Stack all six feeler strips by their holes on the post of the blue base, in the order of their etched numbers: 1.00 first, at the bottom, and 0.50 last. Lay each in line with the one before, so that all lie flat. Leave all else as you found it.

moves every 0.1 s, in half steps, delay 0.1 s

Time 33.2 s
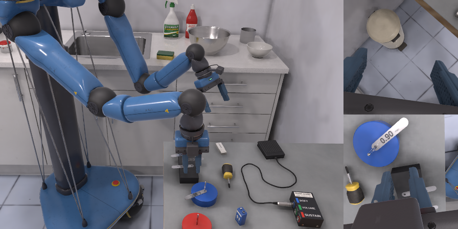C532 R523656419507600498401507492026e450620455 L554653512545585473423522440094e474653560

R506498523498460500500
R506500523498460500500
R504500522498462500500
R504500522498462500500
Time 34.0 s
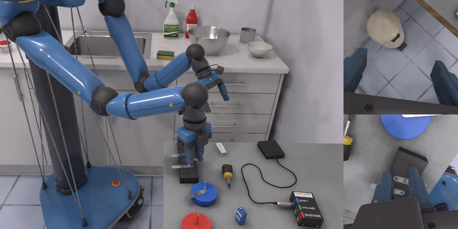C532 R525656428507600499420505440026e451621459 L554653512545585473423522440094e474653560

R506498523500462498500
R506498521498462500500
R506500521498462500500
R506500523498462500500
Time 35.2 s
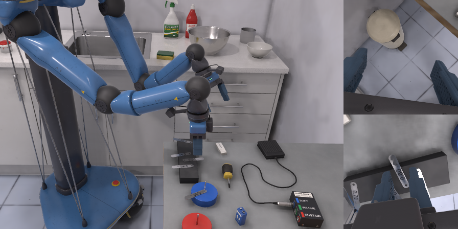C532 R529657443508600501497502400026e452624466 L554653512545585473423522440094e474653560

R504506512498464498500
R501502506498478498500
hold
hold
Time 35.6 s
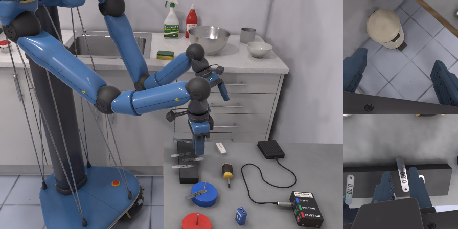C532 R530659445509600502518500402026e452625468 L554653512545585473423522440094e474653560

R500500500
R502504500
R517524503
R529542505
R523538504
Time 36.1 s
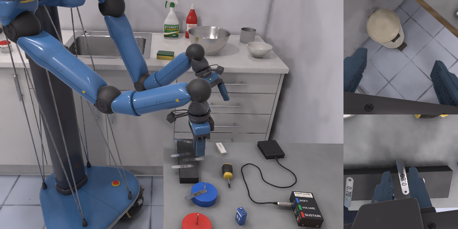C532 R532663446509600502518500402026e453623468 L554653512545585473423522440094e474653560

R508526501
R500516500
R500510500
R500504500
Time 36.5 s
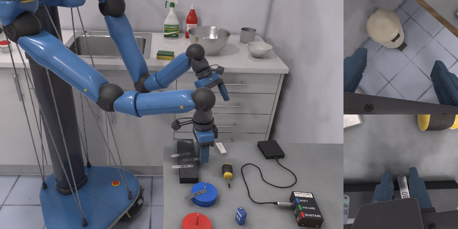C532 R534668446509600502517500402026e454623468 L554653512545585473423522440094e474653560

hold
R500500500500500500474
hold
hold
hold
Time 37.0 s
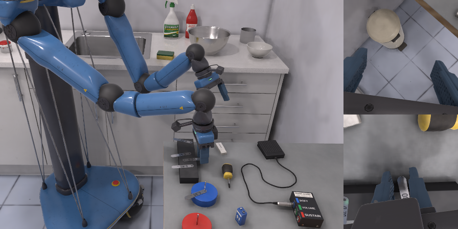C532 R535669446509600502517500402020e454623468 L554653512545585473423522440094e474653560

hold
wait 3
R498498500
R498490500
R500480500
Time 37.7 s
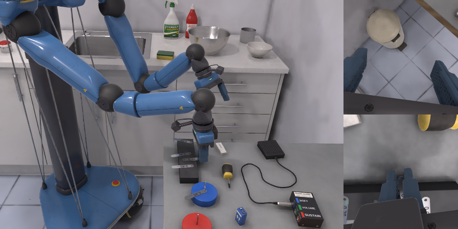C532 R534668446509600502517500402012e454623468 L554653512545585473423522440094e474653560

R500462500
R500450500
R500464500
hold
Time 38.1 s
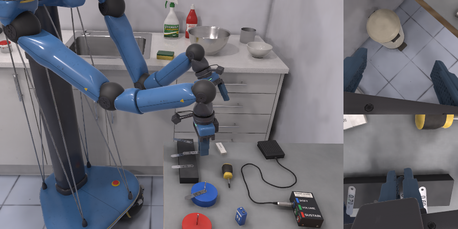C532 R535660446509600501517500402012e455621468 L554653512545585473423522440094e474653560

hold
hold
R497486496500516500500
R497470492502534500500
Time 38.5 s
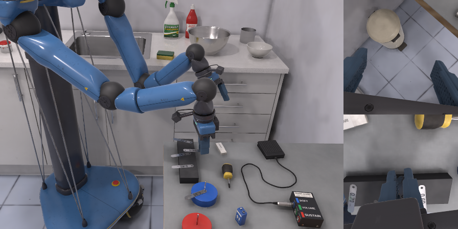C532 R534659446509600501513500401012e455620468 L554653512545585473423522440094e474653560

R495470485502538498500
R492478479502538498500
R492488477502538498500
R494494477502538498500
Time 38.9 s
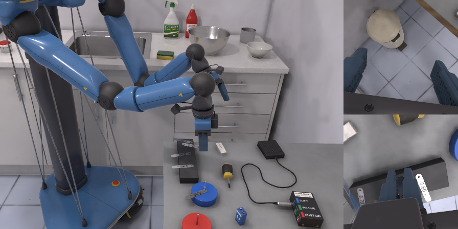C532 R533653442511599500483502401012e455620466 L554653512545585473423522440094e474653560

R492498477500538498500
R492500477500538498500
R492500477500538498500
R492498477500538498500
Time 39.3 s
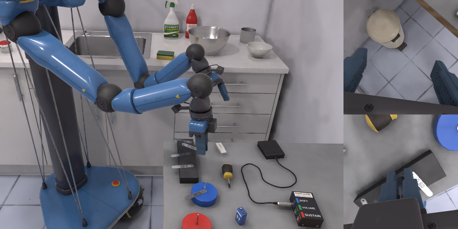C532 R532653437512599497459502409012e454621464 L554653512545585473423522440094e474653560

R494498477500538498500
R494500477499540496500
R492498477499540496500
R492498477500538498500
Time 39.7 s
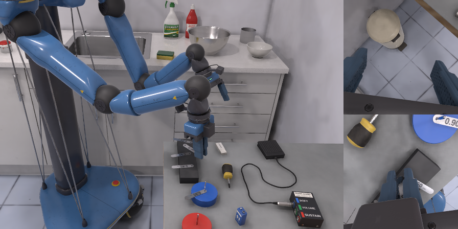C532 R530653431513599493431504428012e452622463 L554653512545585473423522440094e474653560

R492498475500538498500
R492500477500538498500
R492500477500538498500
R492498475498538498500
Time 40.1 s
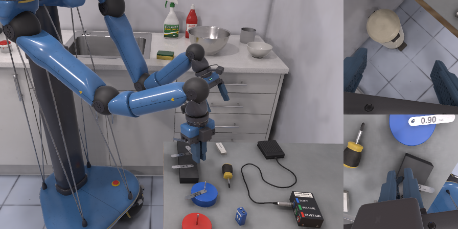C532 R528653426511599489413505451012e452622461 L554653512545585473423522440094e474653560

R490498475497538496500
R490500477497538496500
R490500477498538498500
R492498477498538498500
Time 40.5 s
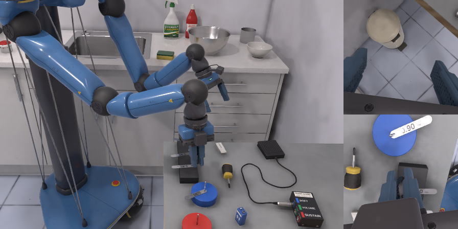C532 R527653421510598485403506475012e451622460 L554653512545585473423522440094e474653560

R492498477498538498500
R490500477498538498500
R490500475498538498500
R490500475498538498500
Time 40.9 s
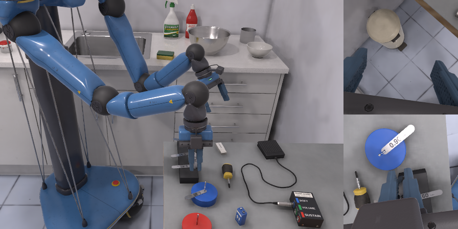C532 R525653416506598481400507504012e452620459 L554653512545585473423522440094e474653560

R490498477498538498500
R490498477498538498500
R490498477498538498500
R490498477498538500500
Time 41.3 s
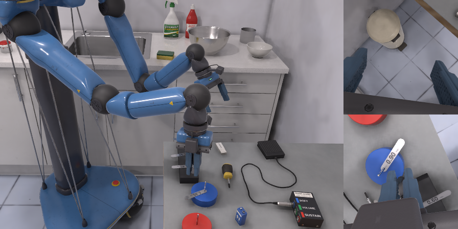C532 R523653411501598479406508533012e452618457 L554653512545585473423522440094e474653560

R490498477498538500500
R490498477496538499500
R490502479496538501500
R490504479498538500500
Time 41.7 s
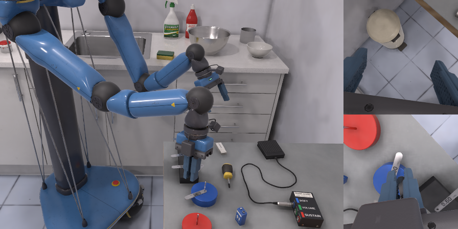C532 R521653406495597477420509559012e454614454 L554653512545585473423522440094e474653560

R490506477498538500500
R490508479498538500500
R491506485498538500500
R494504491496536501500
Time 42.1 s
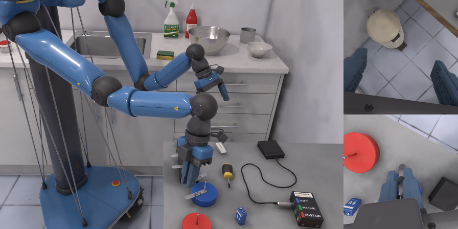C532 R519655401488597479440510579012e455608451 L554653512545585473423522440094e474653560

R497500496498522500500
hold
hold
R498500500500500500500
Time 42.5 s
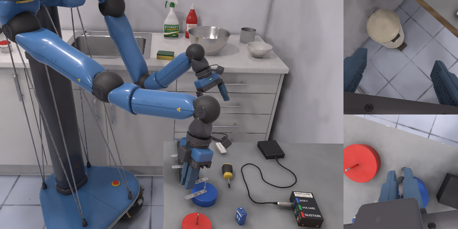C532 R518655400484597479451511587012e457603450 L554653512545585473423522440094e474653560

R498500500498500500500
R500498498490500504500
R500498500485502507500
R500498502
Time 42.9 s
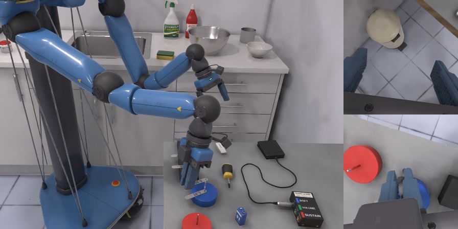C532 R518655400483595475451514586012e457604451 L554653512545585473423522440094e474653560

R500498502496500501500
hold
hold
R500504500
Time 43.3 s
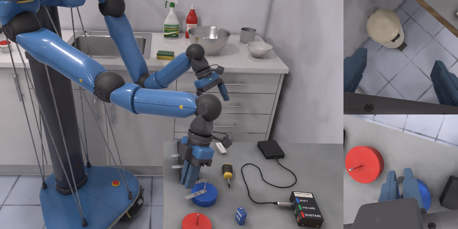C532 R518655400482594472452516586012e457605452 L554653512545585473423522440094e474653560

R500508500
R500508500
R498506500
R498506500
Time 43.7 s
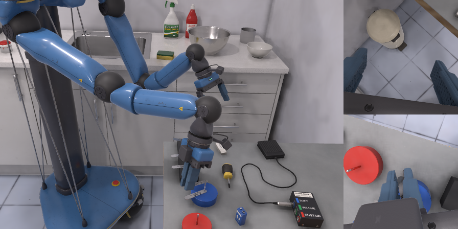C532 R518657400482594472452516586012e457605452 L554653512545585473423522440094e474653560

R500506500
R500508500
R500508500
hold
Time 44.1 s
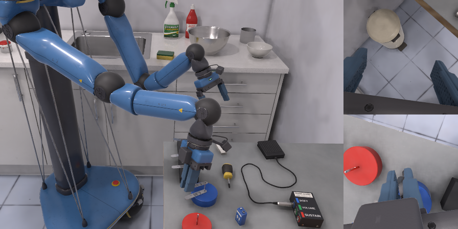C532 R518658400482594472452516586012e457605452 L554653512545585473423522440094e474653560

hold
hold
R500512500
R500524500
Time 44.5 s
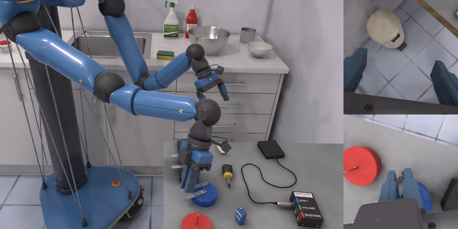C532 R518660400482594472452516586012e457605452 L554653512545585473423522440094e474653560

R500526500
R500524500
R498518500
R500510500500500500514
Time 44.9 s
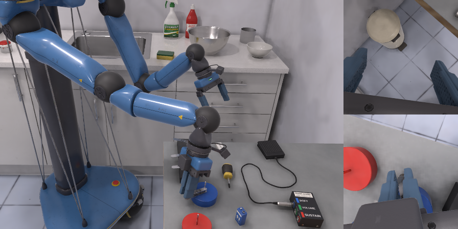C532 R518665400482594472452516586012e457605452 L554653512545585473423522440094e474653560

hold
hold
hold
hold
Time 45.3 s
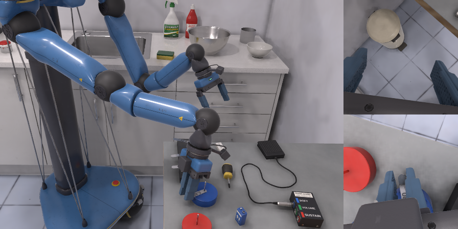C532 R518666400481594472452516586024e458604452 L554653512545585473423522440094e474653560

hold
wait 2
R498474502
R499448504500498500500
R498446512500484502500
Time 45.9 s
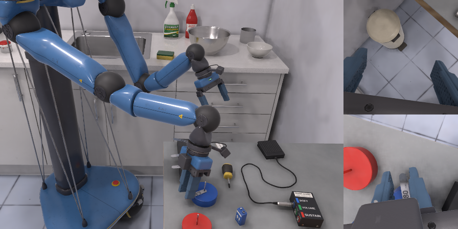C532 R518660400482594472451516586026e457606452 L554653512545585473423522440094e474653560

R496460523499470506500
R493478534499464506500
R492490540499462506500
R491498542499462506500
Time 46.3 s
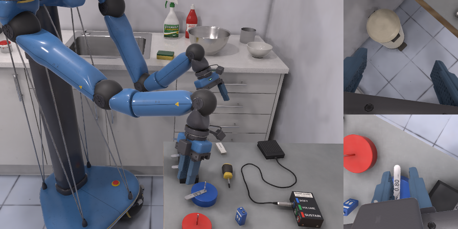C532 R517654407486593467430514570026e454617458 L554653512545585473423522440094e474653560

R491500542499462506500
R493500544497462505500
R493500544497462505500
R493500544497462507500
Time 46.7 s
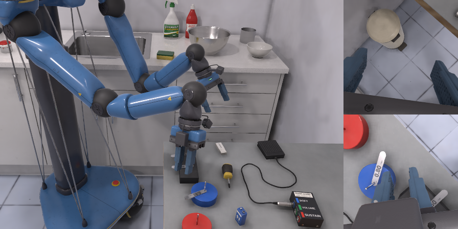C532 R516654415492592463414513550026e450625463 L554653512545585473423522440094e474653560

R493500542497464507500
R495500541497464505500
R495500541496462503500
R493500542496462503500
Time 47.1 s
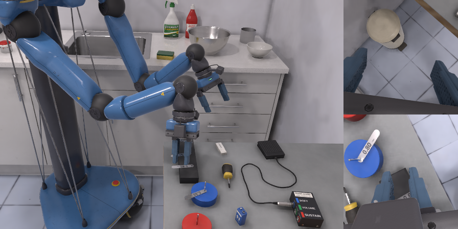C532 R514654426501591459402510519026e444635471 L554653512545585473423522440094e474653560

R493500542497464505500
R495500543497464505500
R495500543496462503500
R495498545494462501500
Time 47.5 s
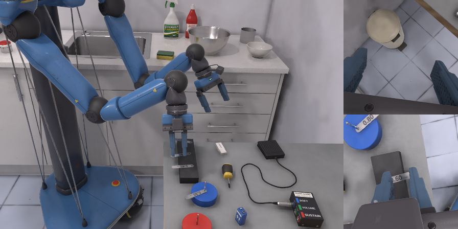C532 R513654434510590458400508494026e440640475 L554653512545585473423522440094e474653560

R493498544494464501500
R493500544496464503500
R493500544496462503500
R495500545494462501500
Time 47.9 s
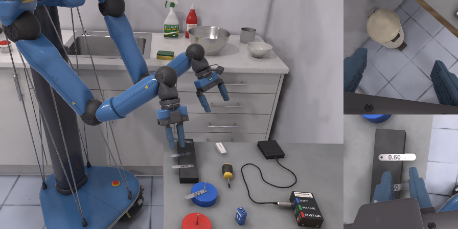C532 R511654445522589459408506462026e433646481 L554653512545585473423522440094e474653560

R495500545494462501500
R495500545496464501500
R495498545496464499500
R493498546496462499500
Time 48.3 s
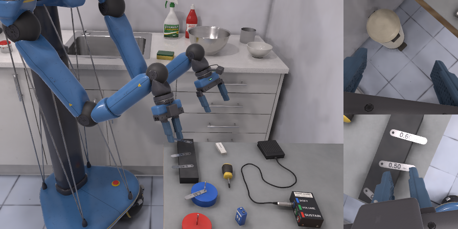C532 R511654454532587463420504441026e429649484 L554653512545585473423522440094e474653560

R494502548496462499500
R495506545495462497500
R495510545495462497500
R493516546496464499500
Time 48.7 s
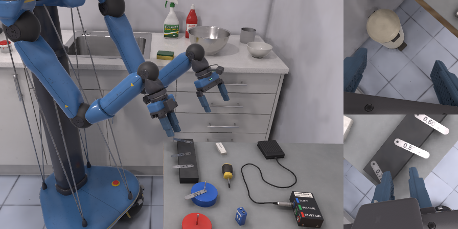C532 R509655466545585472443502418026e420654487 L554653512545585473423522440094e474653560

R493520544496464499500
R496518537495462497500
R498514527497464496500
R498506512498478498500
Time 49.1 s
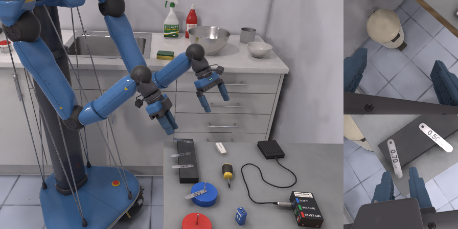C532 R508659474553583482468500405026e413657488 L554653512545585473423522440094e474653560

hold
hold
R513520496
R525536492
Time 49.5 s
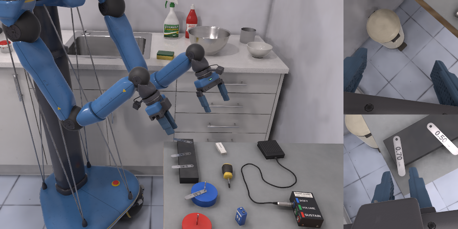C532 R508659474553583484471499404026e413657488 L554653512545585473423522440094e474653560

R523534492
R515522495
R508514499
R504508499
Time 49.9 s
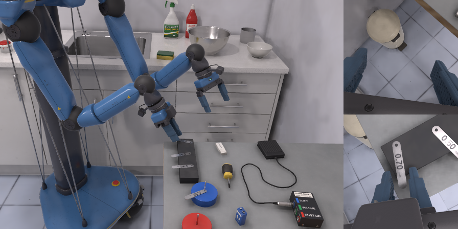C532 R513666473553583484471499404026e413657488 L554653512545585473423522440094e474653560

hold
hold
R500498500502500500474
hold
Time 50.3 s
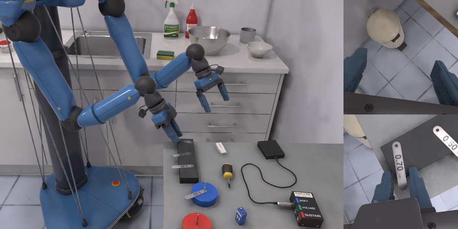C532 R513667473553583484471500404026e413657488 L554653512545585473423522440094e474653560

hold
hold
hold
R500500498
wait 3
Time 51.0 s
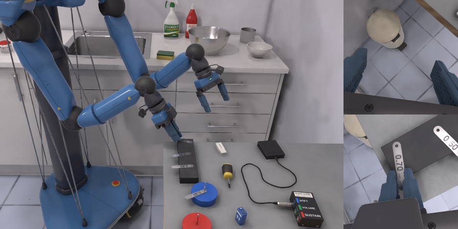C532 R513667473553583485471501404012e413657487 L554653513545585473423522440094e474653560

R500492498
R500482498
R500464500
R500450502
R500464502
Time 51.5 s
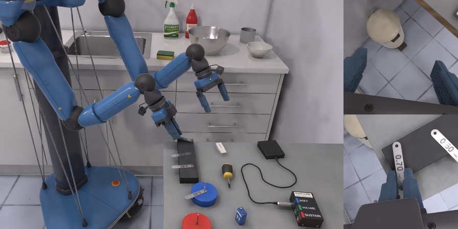C532 R513663472553583484471500404012e415657487 L554653512545585473423522440094e474653560

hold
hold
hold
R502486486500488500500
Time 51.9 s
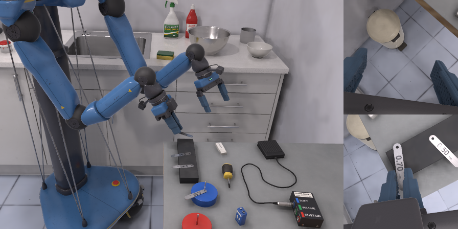C532 R513658472553583484471500404012e417655487 L554653512545585473423522440094e474653560

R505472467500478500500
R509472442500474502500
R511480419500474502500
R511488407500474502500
